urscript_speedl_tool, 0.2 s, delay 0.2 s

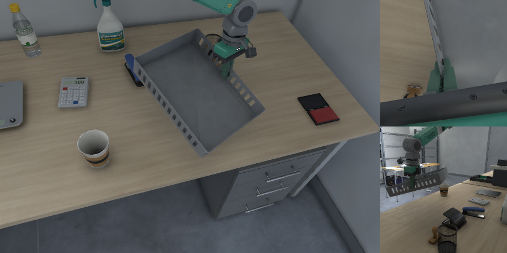R 177 646 708, 1 100 -9, -73 -5 -68, 3. Camera 849, 7 80 60, 100 -9 0

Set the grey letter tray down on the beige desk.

speedl(in_tool([0.037, -0.104, 0.198, -0.02, 0.40, 0.03]), a=5)
rq_move(254)
